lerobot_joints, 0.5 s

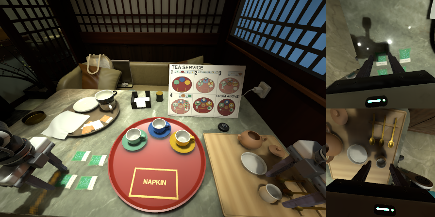R joints 104 102 -107 138 -91 87 -49, 262 -367 86, 0 7 -100, -100 7 0, 70. L joints 99 89 -113 124 -98 78 -58, 324 392 34, 1 0 -100, 100 -7 1, 55. Torso joints 288. Base. Camera 154 -2 515, 75 -1 -66, -2 -100 0
{"right_j1.pos": 104.1, "right_j2.pos": 101.7, "right_j3.pos": -107.1, "right_j4.pos": 138.1, "right_j5.pos": -91.3, "right_j6.pos": 87.4, "right_j7.pos": -49.3, "right_grip.pos": 54, "left_j1.pos": 98.6, "left_j2.pos": 88.8, "left_j3.pos": -113.3, "left_j4.pos": 124.5, "left_j5.pos": -98.4, "left_j6.pos": 77.5, "left_j7.pos": -57.5, "left_grip.pos": 43, "t1.pos": 287.9, "forward.pos": 0.0, "left.pos": 0.0, "turn_left.pos": 0.0}

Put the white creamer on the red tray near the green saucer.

{"right_j1.pos": 97.4, "right_j2.pos": 100.0, "right_j3.pos": -113.2, "right_j4.pos": 136.2, "right_j5.pos": -99.5, "right_j6.pos": 77.5, "right_j7.pos": -49.1, "right_grip.pos": 54, "left_j1.pos": 98.6, "left_j2.pos": 88.8, "left_j3.pos": -113.3, "left_j4.pos": 124.5, "left_j5.pos": -98.4, "left_j6.pos": 77.5, "left_j7.pos": -57.5, "left_grip.pos": 43, "t1.pos": 288.0, "forward.pos": 0.0, "left.pos": 0.1, "turn_left.pos": 0.0}
